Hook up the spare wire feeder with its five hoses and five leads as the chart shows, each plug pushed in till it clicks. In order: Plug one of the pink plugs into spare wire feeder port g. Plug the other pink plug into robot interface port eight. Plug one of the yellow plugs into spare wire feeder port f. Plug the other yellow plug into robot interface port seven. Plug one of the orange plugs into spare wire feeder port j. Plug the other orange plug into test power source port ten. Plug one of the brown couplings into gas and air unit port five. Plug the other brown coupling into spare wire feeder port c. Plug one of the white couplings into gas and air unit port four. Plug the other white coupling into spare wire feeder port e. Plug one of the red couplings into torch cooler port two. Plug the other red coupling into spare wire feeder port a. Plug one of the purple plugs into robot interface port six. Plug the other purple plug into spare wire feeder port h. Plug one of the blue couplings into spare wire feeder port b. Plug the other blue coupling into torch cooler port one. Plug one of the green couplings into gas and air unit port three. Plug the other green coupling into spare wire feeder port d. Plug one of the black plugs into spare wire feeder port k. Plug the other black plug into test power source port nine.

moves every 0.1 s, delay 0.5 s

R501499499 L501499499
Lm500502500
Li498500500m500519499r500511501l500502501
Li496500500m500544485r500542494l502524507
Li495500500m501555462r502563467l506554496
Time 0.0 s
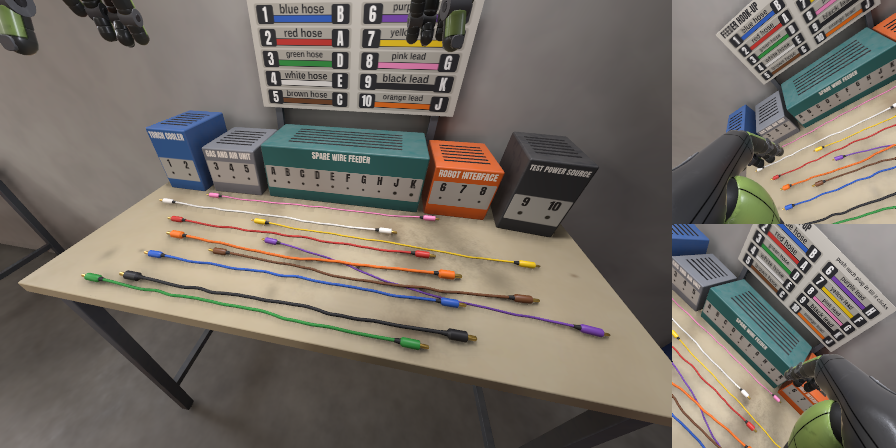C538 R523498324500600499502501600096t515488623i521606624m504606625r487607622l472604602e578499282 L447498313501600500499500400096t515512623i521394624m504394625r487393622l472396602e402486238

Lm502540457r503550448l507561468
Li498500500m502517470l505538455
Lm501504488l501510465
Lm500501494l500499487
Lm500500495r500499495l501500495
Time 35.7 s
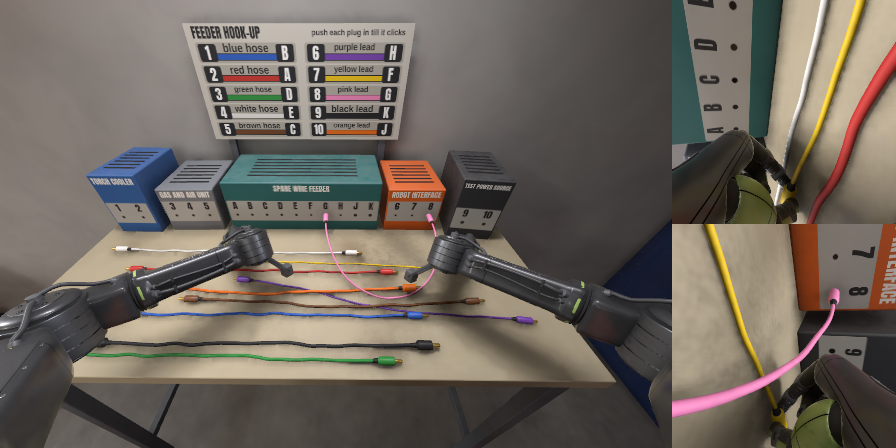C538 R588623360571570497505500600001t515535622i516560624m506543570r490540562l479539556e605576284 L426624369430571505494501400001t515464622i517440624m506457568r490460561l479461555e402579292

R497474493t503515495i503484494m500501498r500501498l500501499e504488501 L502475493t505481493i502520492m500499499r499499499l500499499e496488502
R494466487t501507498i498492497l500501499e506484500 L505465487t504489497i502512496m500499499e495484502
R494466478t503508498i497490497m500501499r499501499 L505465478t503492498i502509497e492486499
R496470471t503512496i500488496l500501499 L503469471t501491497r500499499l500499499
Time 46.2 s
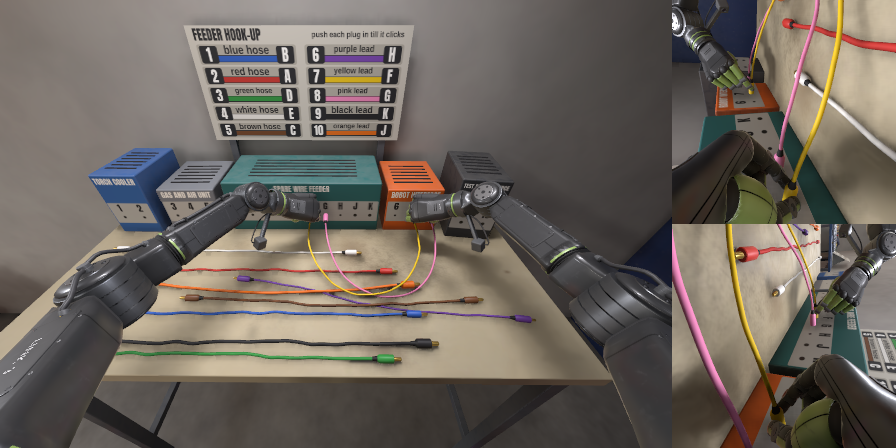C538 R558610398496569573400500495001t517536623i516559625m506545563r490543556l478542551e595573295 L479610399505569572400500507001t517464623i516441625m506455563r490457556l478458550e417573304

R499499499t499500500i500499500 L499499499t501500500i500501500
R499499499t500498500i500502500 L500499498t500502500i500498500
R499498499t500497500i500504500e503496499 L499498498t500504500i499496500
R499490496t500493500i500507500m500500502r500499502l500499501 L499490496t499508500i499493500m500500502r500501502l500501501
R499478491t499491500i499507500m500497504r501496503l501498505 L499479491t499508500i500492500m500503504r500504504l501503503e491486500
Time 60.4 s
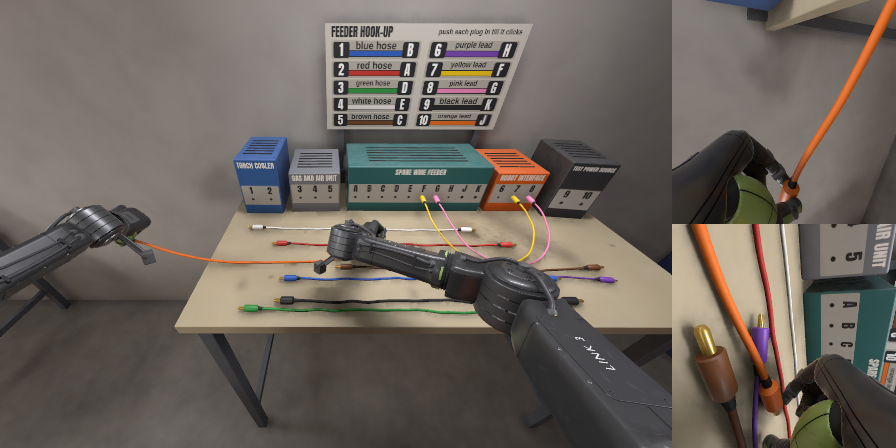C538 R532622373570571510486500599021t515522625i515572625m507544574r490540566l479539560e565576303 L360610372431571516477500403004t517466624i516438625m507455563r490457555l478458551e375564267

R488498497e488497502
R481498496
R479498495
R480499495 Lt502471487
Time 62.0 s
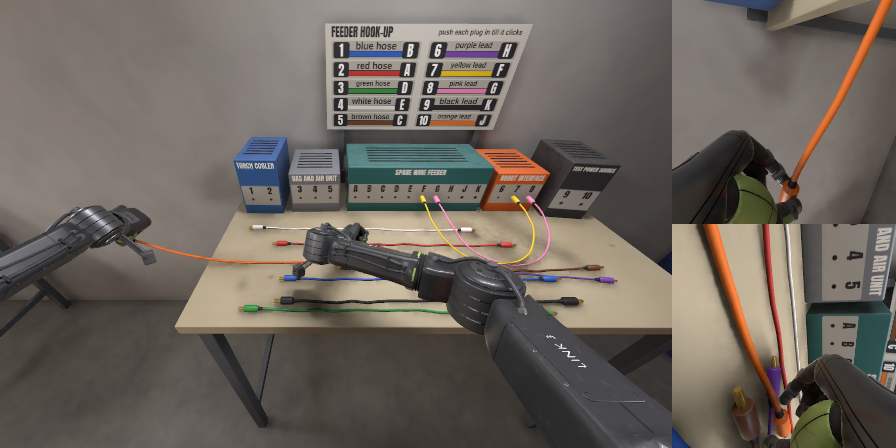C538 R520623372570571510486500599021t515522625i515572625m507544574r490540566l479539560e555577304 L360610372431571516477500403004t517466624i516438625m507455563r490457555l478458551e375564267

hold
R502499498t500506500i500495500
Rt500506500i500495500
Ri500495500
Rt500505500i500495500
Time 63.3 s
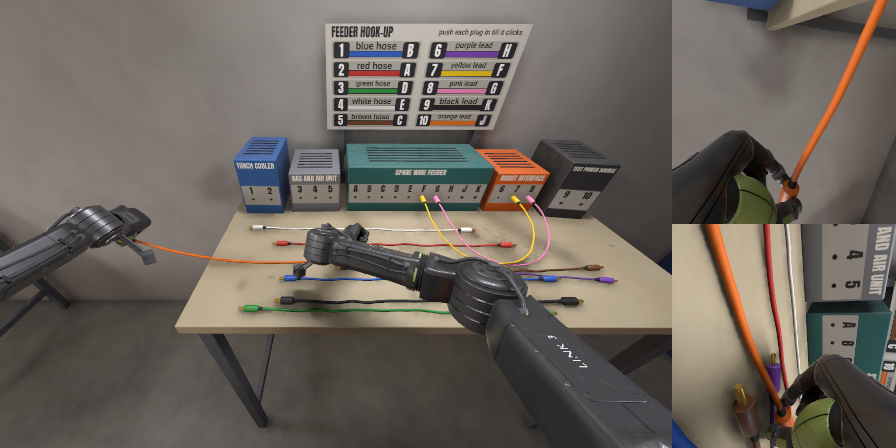C538 R521623371570571510486500599004t515533625i516561626m507544574r490540566l479539560e555577304 L360610372431571516477500403004t517466624i516438625m507455563r490457555l478458551e375564267

R495466498t502517493i503485493m500500497r500500497l500500498e494483503 L506484499
R497476498m500500497r500500497l500500498e495487502 L504488499
R499487499t502518492i503484492m500500497r500500497l500500498e497491501 L503492499
R501495499t502515494i502487494m500500497l500501498e498498500
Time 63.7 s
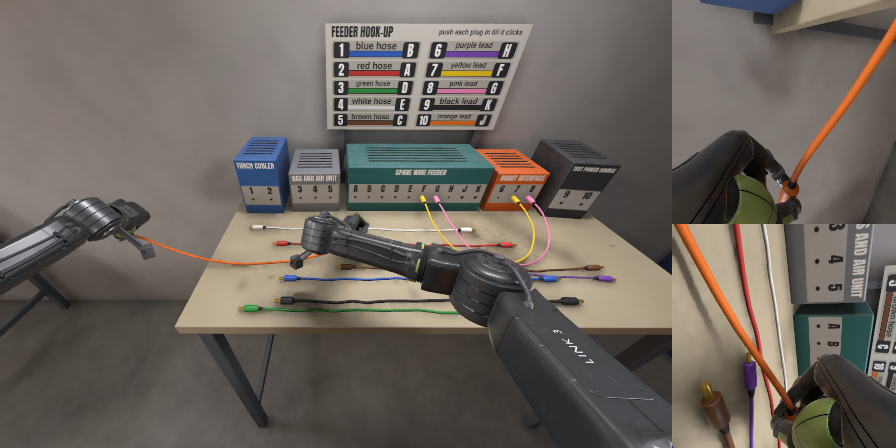C538 R519613371570571510486500599000t515542622i517552623m507544571r490540564l479539557e556573305 L362605372431571517477500403004t516466624i515438625m507455563r490457555l478458551e375563267

Rt502514495i502488495m500500497r500501498l500501498
Rt502515494m500500497 Lt501471487
Ri503486494m500501498l500501499
Rt503516493i503485493r499501499
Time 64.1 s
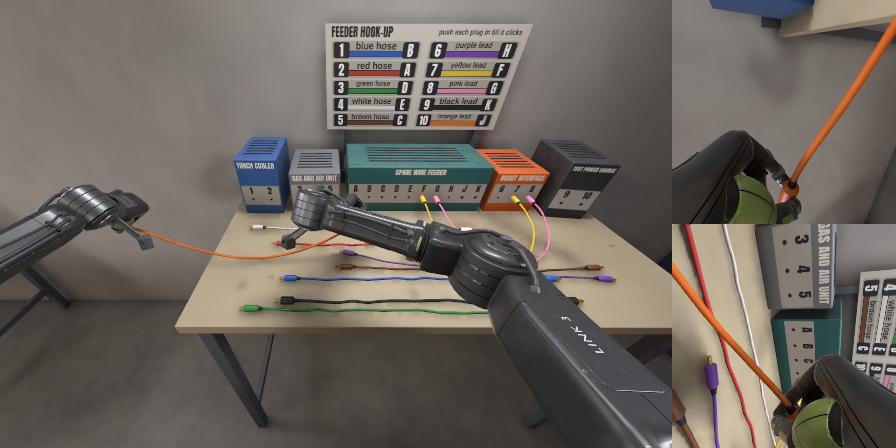C538 R517599371570571510486500599000t515542623i517551624m507544568r490540560l479539554e554565307 L364599372431571516477500403004t516466624i515438625m507455563r490457555l478458551e375561267

Rt503517493i502484492l500501499
Rr500501499
Rr500502499
R502501499r500501500 Lt505472487
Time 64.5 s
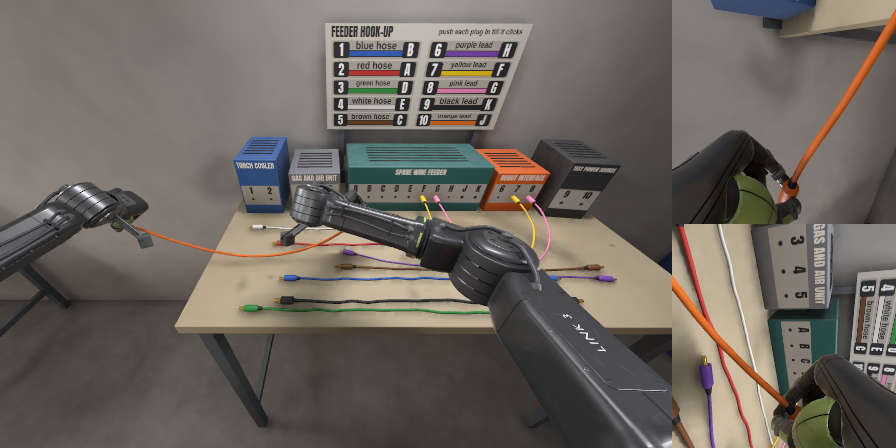C538 R517598371570571510486500599000t515543623i517552624m507544564r491541557l479540552e554564307 L364598372431571516477500403004t516466624i515438625m507455563r490457555l478458551e375561267

R508512499t502509496i501491496m500500502r500500501l500500501
R515523499t501494500i499506500m500497504r500499504l500499503
R513519499t501482501i498518501m499499509r500498508l501498507
R506507499t500481502i498519502m500499505l501498505
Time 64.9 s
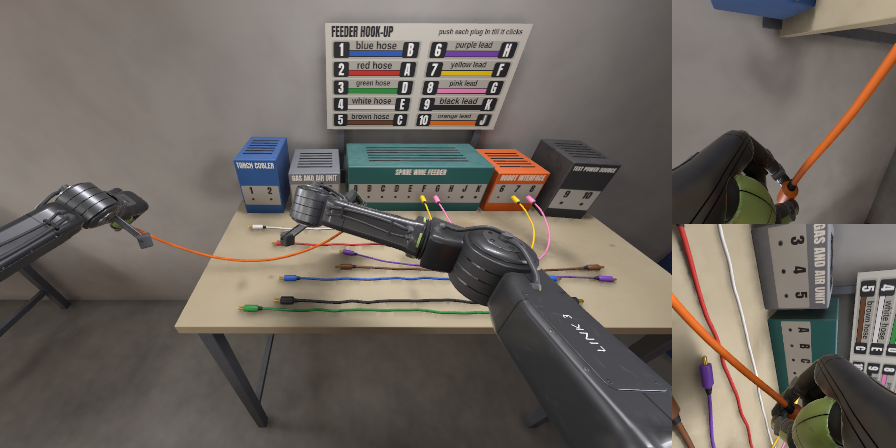C538 R517598371570571510486500599000t515543623i518552624m507545563r490541556l478541551e554564307 L364598372431571516477500403004t513465624i515438625m507455563r490457555l478458551e375561267

Rt500486501i499515501m500500503r500500504
Ri500505500m500500502r500500502l500500502 Lt506471488
Ri500501500r500500502
Rm500500503l500500502
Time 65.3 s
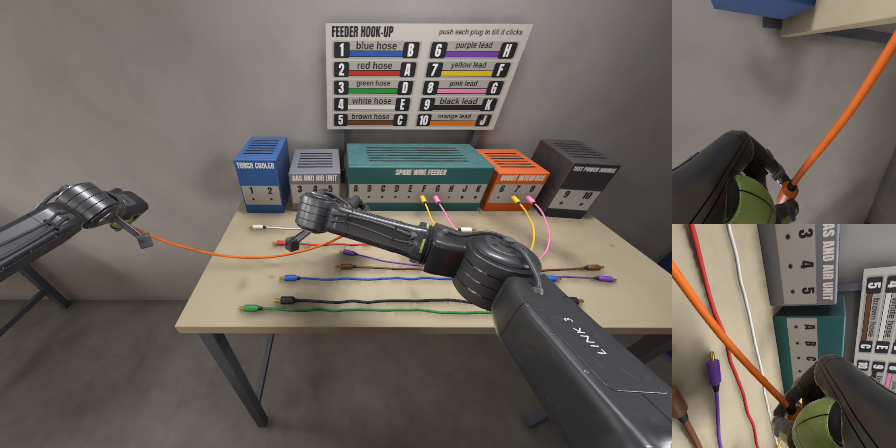C538 R520603371570571510486500599000t514541623i517553624m507544565r490542558l478541552e557567306 L364598372431571516477500403004t513466624i515438625m507455563r490457555l478458551e375561267

hold
hold
hold
hold
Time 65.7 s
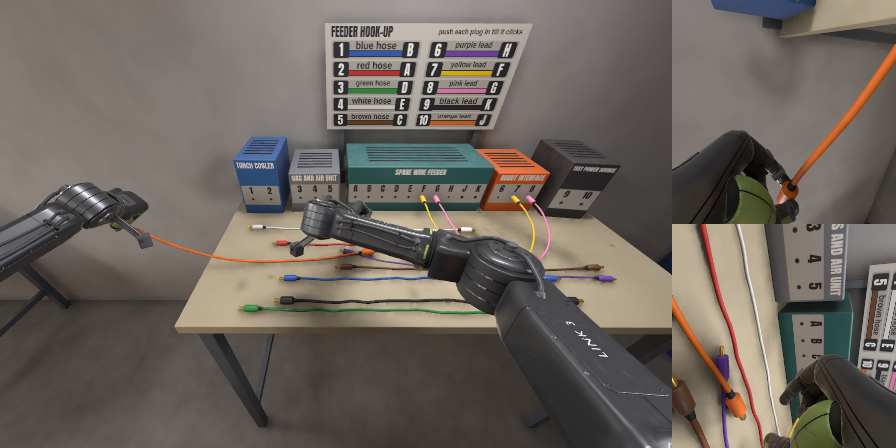C538 R521605371570571510486500599019t515523624i515572625m507543571r490541564l479539558e557568306 L364598372431571516477500403004t513466624i515438625m507455563r490457555l478458551e375561267

hold
hold
hold
hold
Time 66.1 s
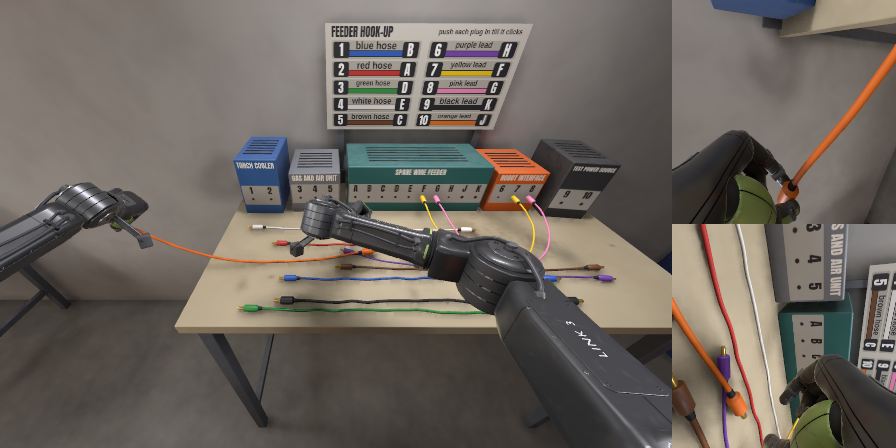C538 R521605371570571510486500599020t515523624i515572625m507543574r490540566l479539559e557568306 L364598372431571516477500403004t514466624i515439625m507455563r490457555l478458551e375561267

hold
hold
hold
Lt506470487i506529486
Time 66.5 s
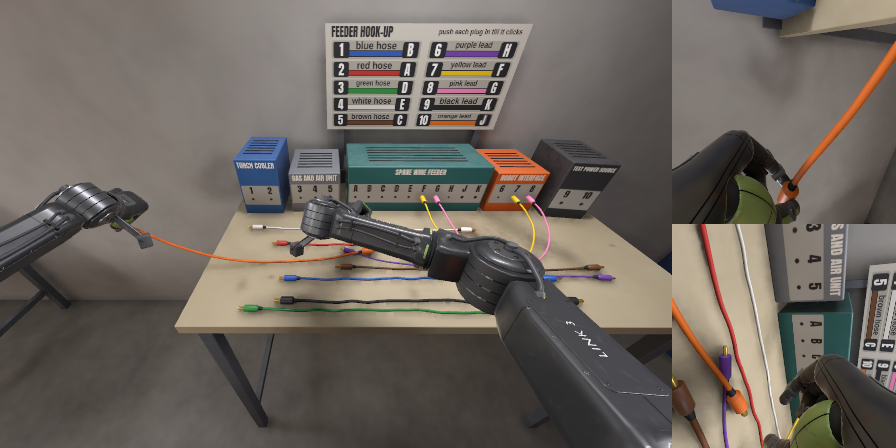C538 R521605371570571510486500599020t515523624i515572625m507543574r490540566l479539559e557568306 L364598372431571516477500403004t514466624i515439625m507455563r490457555l478458551e375561267

hold
hold
hold
hold
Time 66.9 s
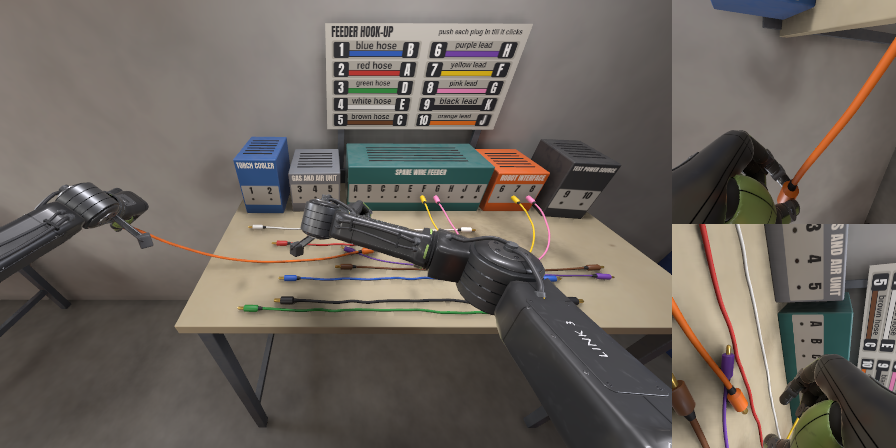C538 R521605371570571510486500599020t515523624i515572625m507543574r490540566l479539559e557568306 L364598372431571516477500403004t514466624i515439625m507455563r490457555l478458551e375561267

hold
hold
hold
hold
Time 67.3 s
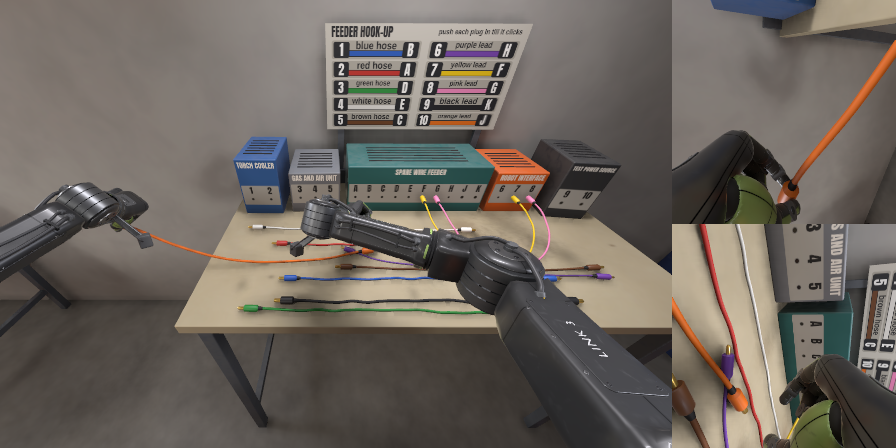C538 R521605371570571510486500599020t515523624i515572625m507543574r490540566l479539559e557568306 L364598372431571516477500403004t515466624i515439625m507455563r490457555l478458551e375561267

hold
hold
R510506502t500503500i500497500
R520514505500499500500t500505500i500493500
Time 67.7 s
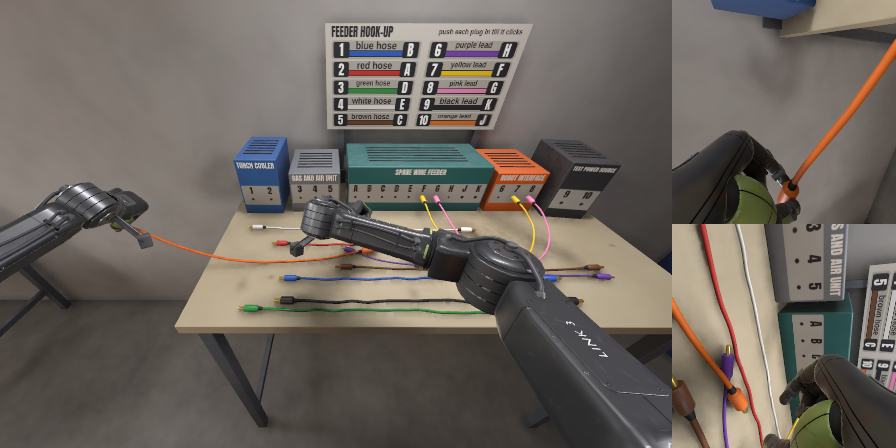C538 R521605371570571510486500599020t515523624i515572625m507543574r490540566l479539559e557568306 L364598372431571516477500403004t515466624i515439625m507455563r490457555l478458551e375561267

R529522508t501508499i501492499m500501499r500500499l500500499
R531526508500499500500t500503500i500496500m500501501r500499500l501500500
R521528505t500502500i500496500
R509526501t499501501r500500501l500500501
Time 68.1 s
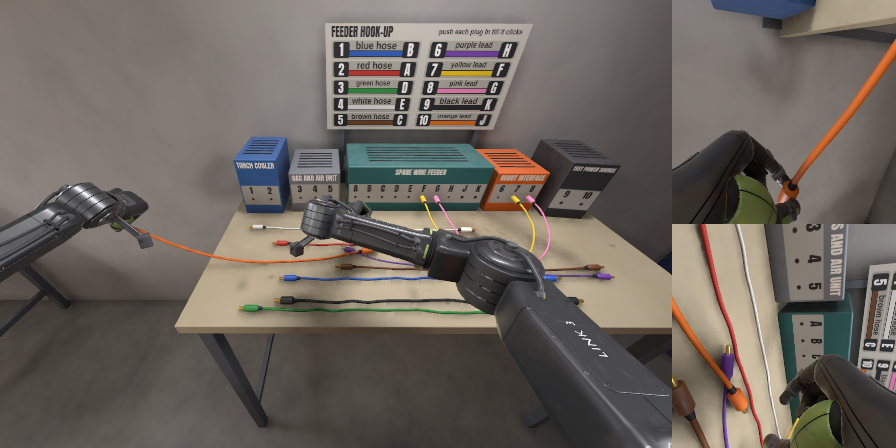C538 R521605371570571510486500599020t515523624i515572625m507543574r490540566l479539559e557568306 L364598372431571516477500403004t515466624i515439625m507455563r490457555l478458551e375561267

R502516500t500503500i500496500
R500507499t500504500i500498500e498500500
Rt501511497i502489497m500500498r500500498l500500499
R501499499t500501500i500499500m499500500r500500499l501500500
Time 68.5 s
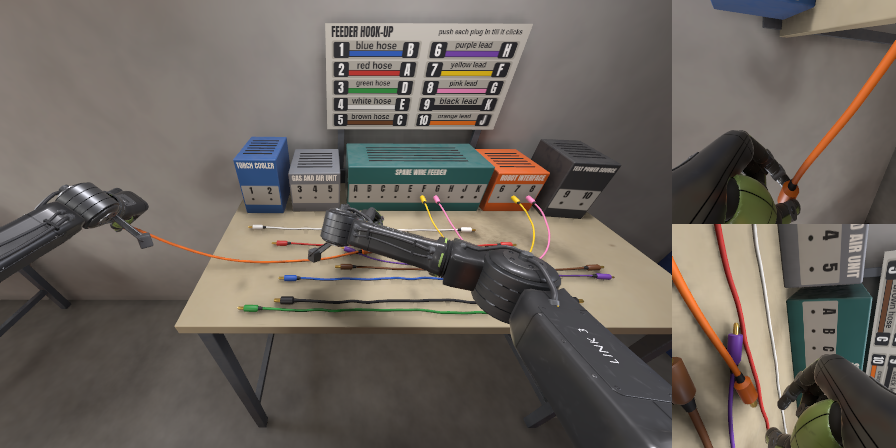C538 R531614374570571511485500599010t516529624i516565625m507544573r490540566l479539559e565572304 L364598372431571516477500403004t515466624i515439625m507455563r490457555l478458551e375561267

Rt500506498i501493498m500500499r500500499l501500499 L502498499
Rt499496502i498505502m500500501r500500501l500500501
R501499499i499504501
hold
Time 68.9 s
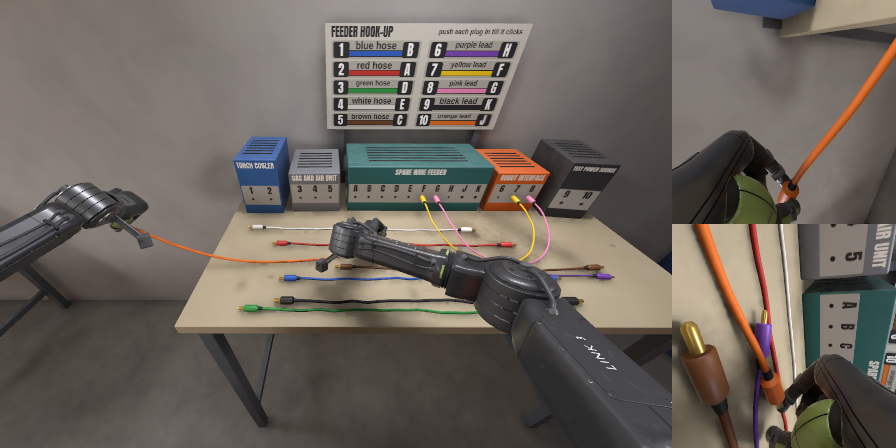C538 R533622375570571511485500599006t515531624i516561625m507544575r490540567l478539560e566576303 L364598372431571516477500403004t515466624i515439625m507455563r490457555l478458551e375561267

Ri500502500
R501499500t500489500i499512500
R501498501t500489500i499512500
R500498502
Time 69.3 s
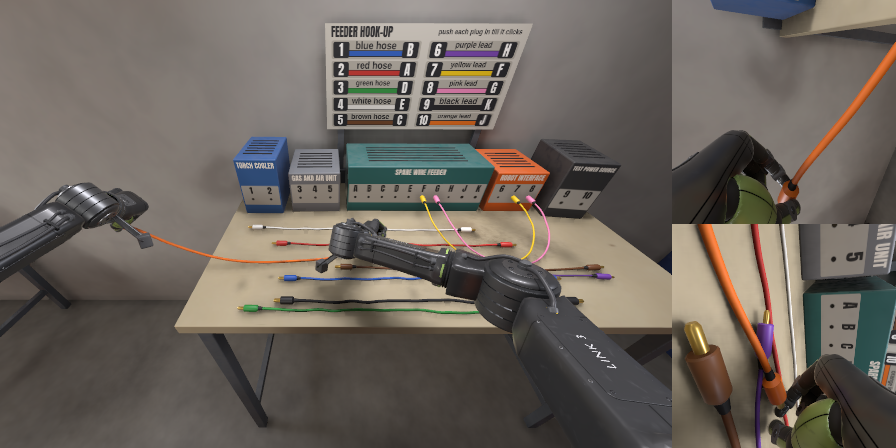C538 R533622375570571511485500599000t515537623i516555624m506544574r490540565l479539559e565575304 L364598372431571516477500403004t515466624i515439625m507455563r490457555l478458551e375561267

R500498503
R500498502
hold
R501499499
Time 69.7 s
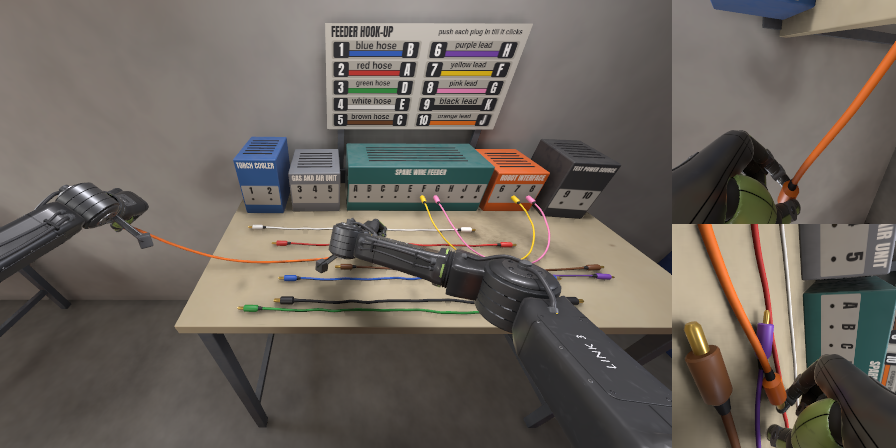C538 R533622375570571511485500599008t515530625i516563625m506544575r490540566l478539560e565575304 L364598372431571516477500403004t515466624i515439625m507455563r490457555l478458551e375561267

hold
R497499498
R489499497
R482498496
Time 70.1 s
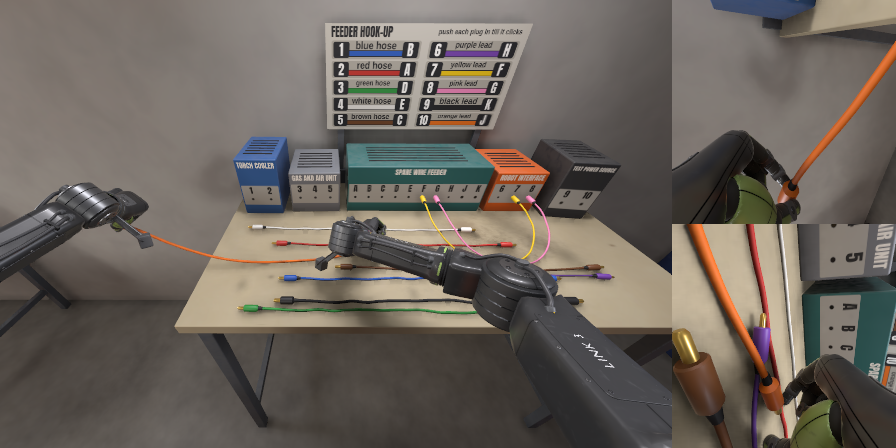C538 R533622376570571511485500599021t515522625i515572625m506544575r490540566l478539560e564575304 L364598372431571516477500403004t515466624i515439625m507455563r490457555l478458551e375561267

R479498495
R480498495 Lt507470487
R483499496
R489500497
R496502498
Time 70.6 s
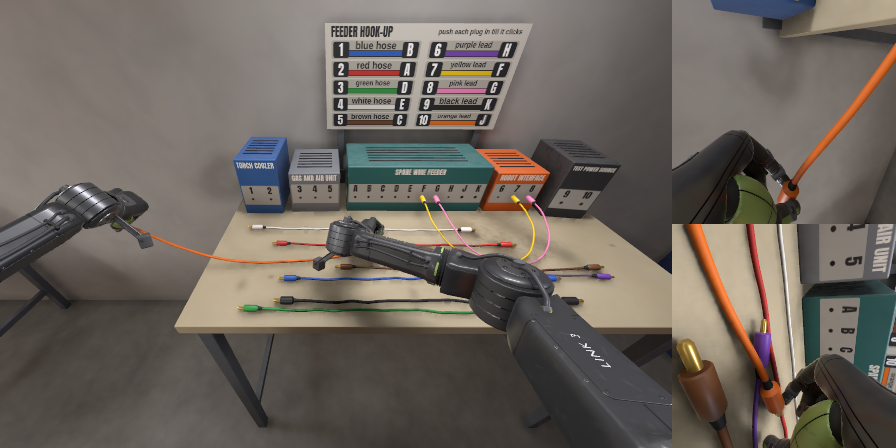C538 R530622376570571511485500599021t514522625i515572625m506544575r490540566l478539560e562575304 L364598372431571516477500403004t515466624i515439625m507455563r490457555l478458551e375561267

Lt503471487
R502501499
hold
R501499499 Lt501471487
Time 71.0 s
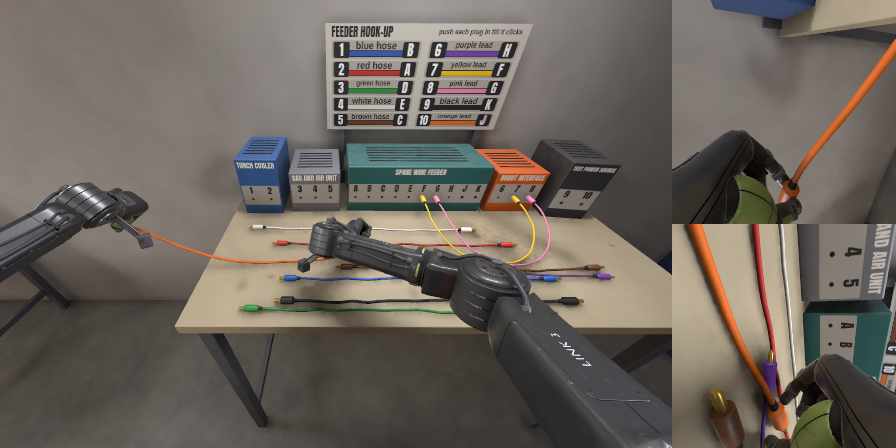C538 R522622375570571511485500599021t514522625i515572625m506544575r490540566l478539560e555576304 L364598372431571516477500403004t517466624i515439625m507455563r490457555l478458551e375561267

hold
hold
hold
hold
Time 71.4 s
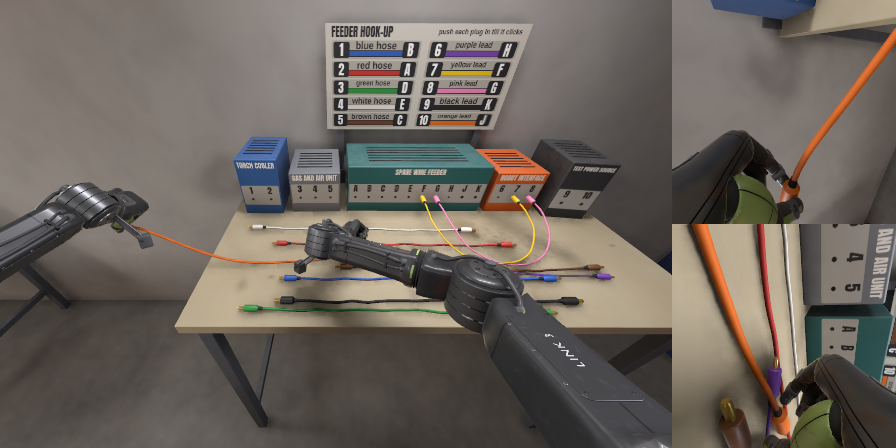C538 R521623375570571511485500599021t514522625i515572625m506544575r490540566l478539560e554576304 L364598372431571516477500403004t518466624i515439625m507455563r490457555l478458551e375561267

hold
hold
hold
hold
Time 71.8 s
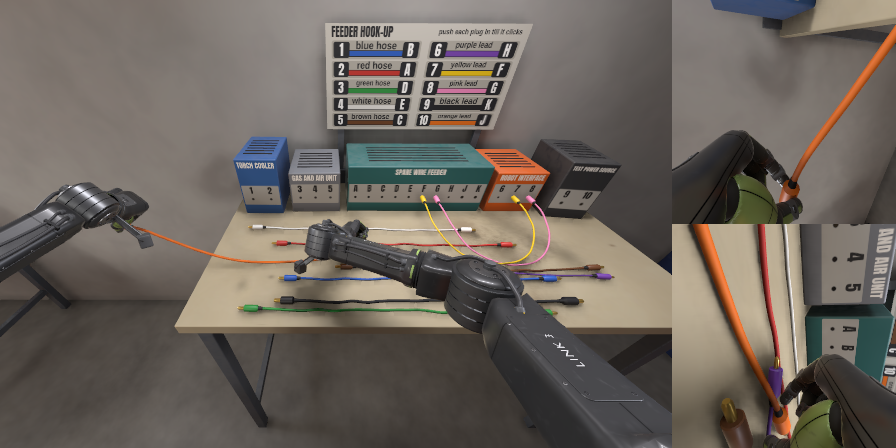C538 R521623375570571511485500599021t514522625i515572625m506544575r490540566l478539560e554576304 L364598372431571516477500403004t517466624i515439625m507455563r490457555l478458551e375561267

R502499499t500507500i500495500
R503499500
R503499500t500507500i500495500 Lt501471487i506530486
Rt500506500i500495500
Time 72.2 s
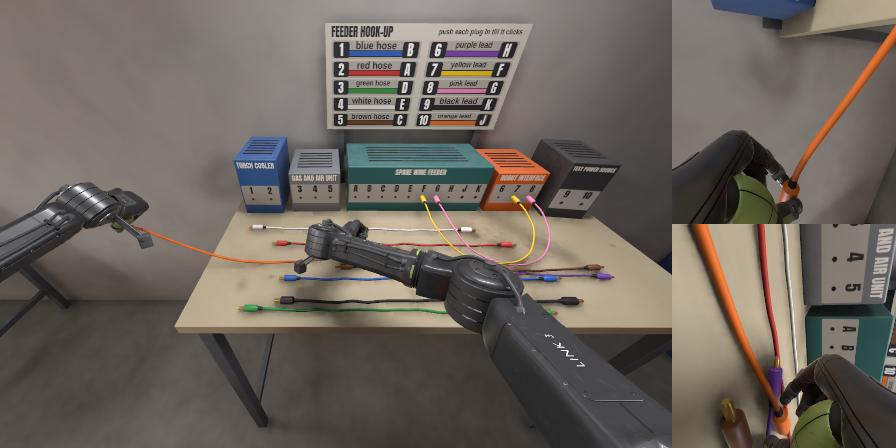C538 R521623375570571511485500599021t514522625i515572625m506544575r490540566l478539560e554576304 L364598372431571516477500403004t517466624i515439625m507455563r490457555l478458551e375561267

Rt500505500i500495500
Rt500506500i500495500
Rt500506500i500499500
R501498499t500505499
R501493499t501514495i502486496m500500499r500500499l500500498
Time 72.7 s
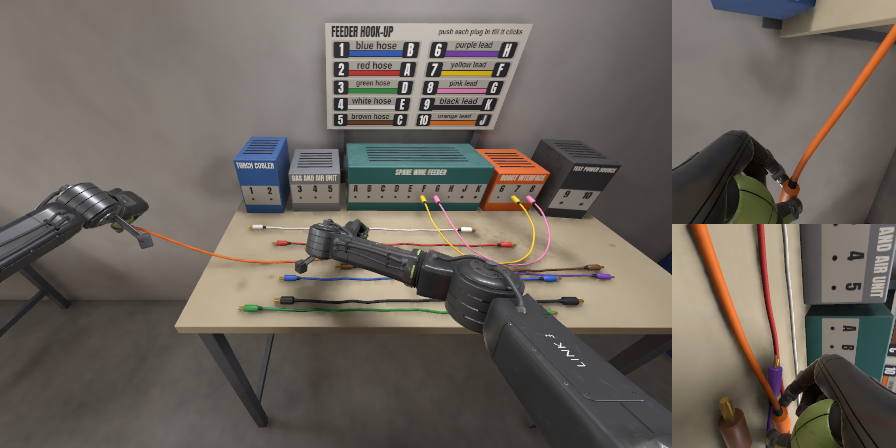C538 R521623375570571511485500599012t515528625i515567625m506544574r490540566l478539560e554576304 L364598372431571516477500403004t517466624i515439625m507455563r490457555l478458551e375561267

R500486498t503525489i505473490m500500497r500500497l501500497
R498474495t504533484i506465484
R494463493m500500497r500500497l501501497e499480505
R493458492t505530486m500500497r500500497
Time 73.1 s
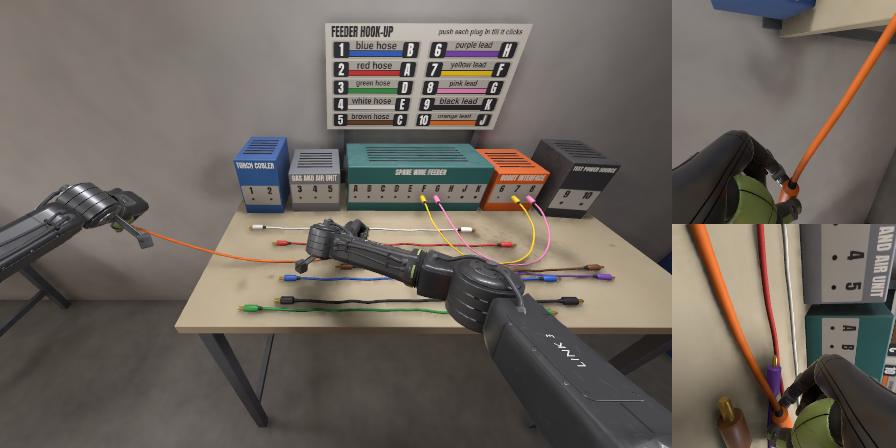C538 R521623375570571511485500599006t515533625i515564626m506544574r490540566l478539560e554576304 L364598372431571516477500403004t516466624i515438625m507455563r490457555l478458551e375561267

R493459492i503467484m500500497r500500497l500500498
R494467493m500500497r500500497l500500498
R496476495
R499487497m500500497r500501497l500501498
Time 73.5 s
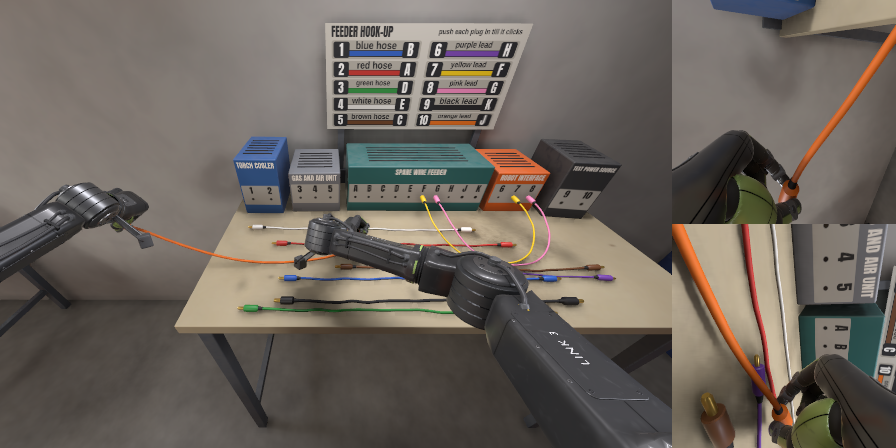C538 R521617374570571511485500599001t514537624i520563626m506544572r490540564l479539558e555574305 L364598372431571516477500403004t516466624i515438625m507455563r490457555l478458551e375561267

hold
Rm500500497l500501498 Lt501471487i506530485
Rm500500497r499501498l500501498
hold
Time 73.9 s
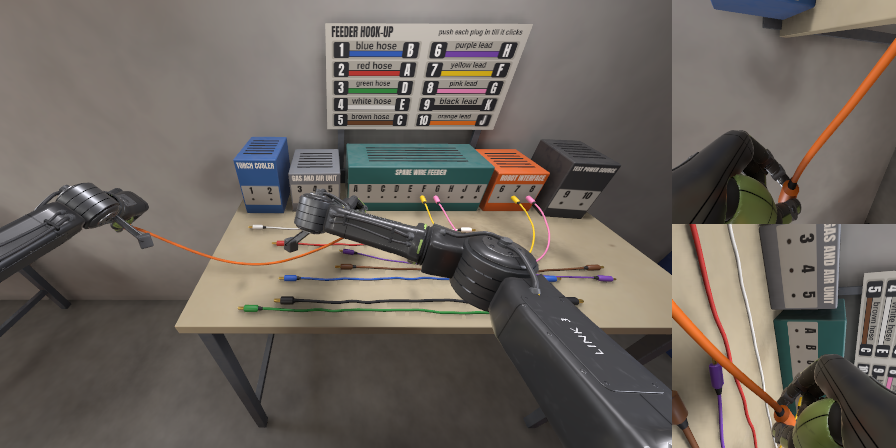C538 R517601372570571511485500599001t511537624i517563626m506544568r490540560l479540555e555566307 L364598372431571516477500403004t516466624i515438625m507455563r490457555l478458551e375561267

hold
Rm500501499r500502499
Lt507472488
hold
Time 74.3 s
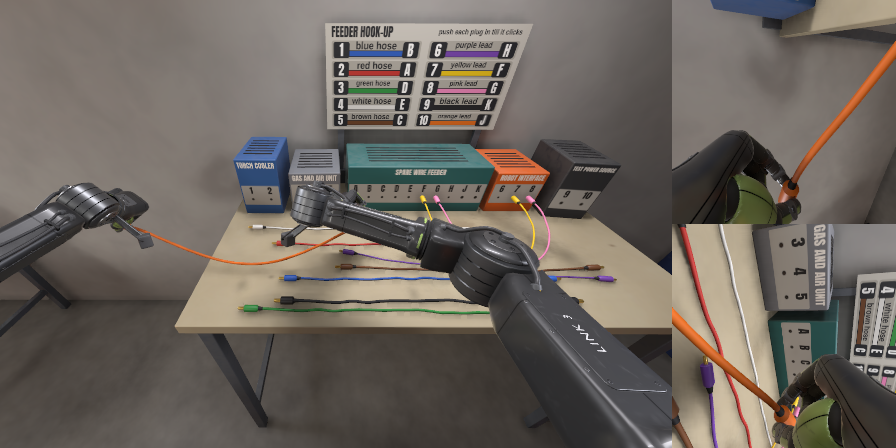C538 R517598371570571511485500599001t511537624i516562626m507544565r491541558l479541552e554564307 L364598372431571516477500403004t515466624i515438625m507455563r490457555l478458551e375561267

hold
hold
hold
hold
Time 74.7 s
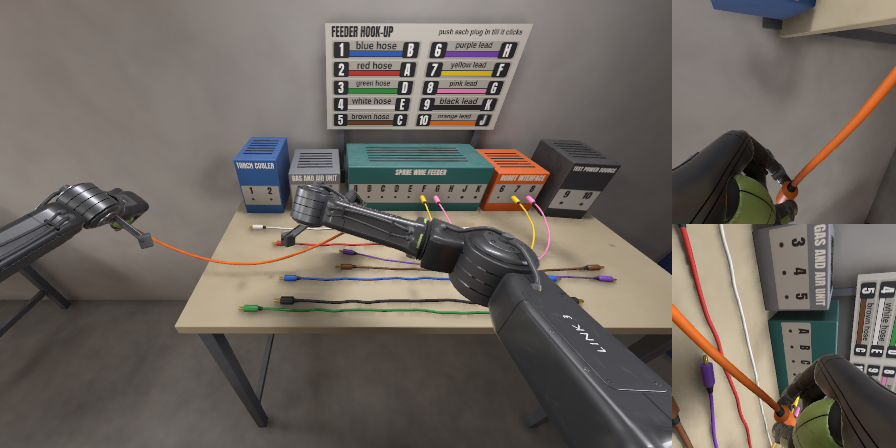C538 R517598371570571511485500599001t511537624i516562626m507545563r490542556l478542551e554564307 L364598372431571516477500403004t511465623i516438625m507455563r490457555l478458551e375561267

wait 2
B501498500
B503491500
Rt507531485 B506482500
Lt507471487 B510472500
B513463500
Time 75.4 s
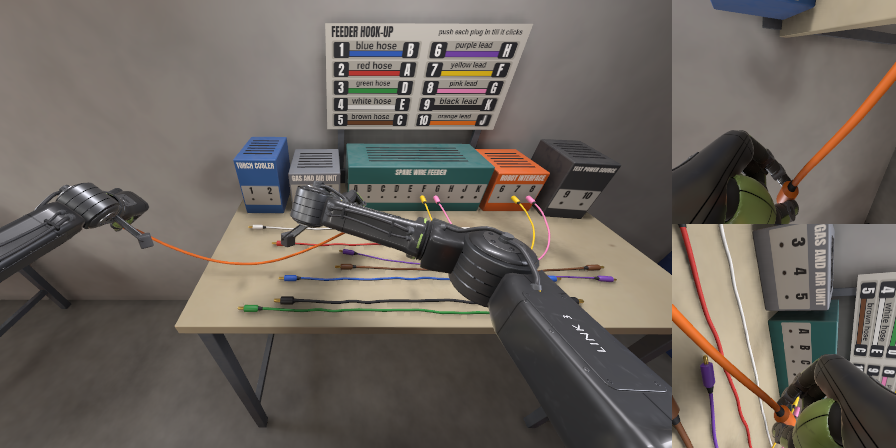C538 R517598371570571511485500599002t511537624i516562626m507545562r490543556l478542551e554564307 L364598372431571516477500403004t513466624i516438625m507455563r490457555l478458551e375561267

B516455500
B518449500
B520443500
B522439501
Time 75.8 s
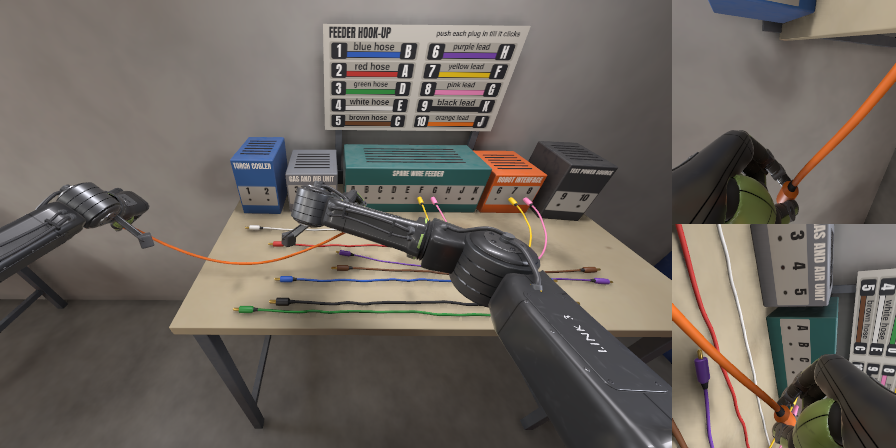C538 R518598372570570511485500599001t510537623i516563626m507545562r490543556l478542551e555564307 L365599373431571516477500403004t513466624i516438625m507455563r490457555l478458551e375561267

B523437501
B523435500
B522435500
B522437500
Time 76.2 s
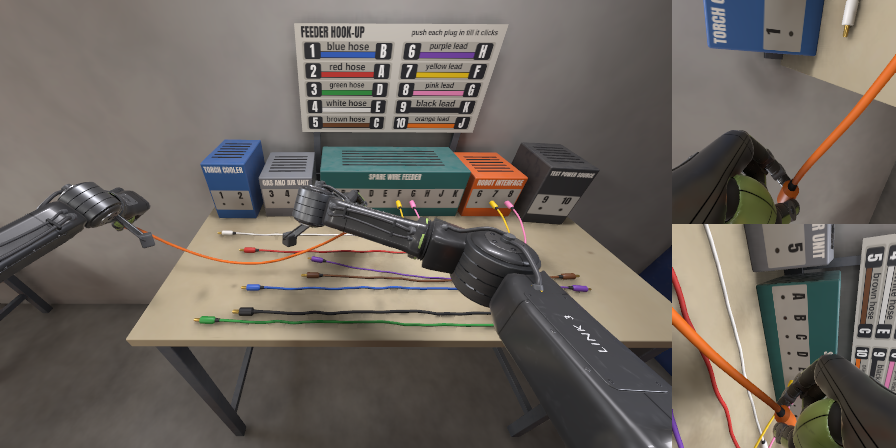C538 R517598372570571511485500599001t510537623i516563626m507545562r490543556l478542551e552564306 L365598373431571516477500403004t514466624i516438625m507455563r490457555l478458551e373561266

B521440500
B520444500
B517450500
Lt507471487i506530486 B515458500
